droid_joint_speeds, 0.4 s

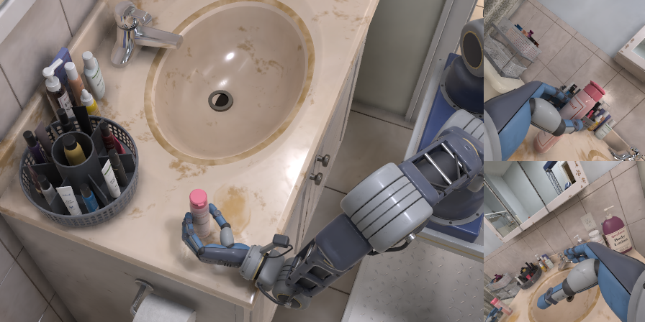R joints 52 1 0 134 83 87 -49, 527 -209 1129, 21 97 -15, 98 -21 -1, 81, tips 13 -10 103, 18 89 104, 3 90 105, -11 90 102. L joints 70 50 16 122 -63 -84 95, 619 418 932, 76 -64 15, -64 -77 -6, 29, tips 13 -13 105, 18 -54 106, 3 -54 106, -10 -53 102. Torso joints 446. Camera 331 892 2070, 20 -46 -86, -93 -38 -1

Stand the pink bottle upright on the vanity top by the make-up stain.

[0.00, 0.00, 0.00, 0.00, 0.00, 0.00, 0.00, 0.00, 0.000, 0.000, 0.000, 0.000, 0.000, 0.000, 0.000, 0.000, 0.000, 0.000, 0.000, 0.000, 0.04, 0.00, -0.02, -0.01, -0.05, -0.02, 0.03, 0.31, 0.002, 0.054, -0.001, 0.001, -0.061, 0.000, 0.000, -0.054, 0.000, 0.000, -0.053, 0.002, 0.000]
